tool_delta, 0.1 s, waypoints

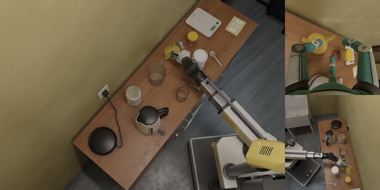R 206 1578 885, -24 51 83, 83 -34 44, 60, tips 0 -38 147, 33 19 147, -33 19 147. Camera 1721, -2 94 34, 100 2 0

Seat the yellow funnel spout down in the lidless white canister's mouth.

R497494520500500500499i500500499m500500499
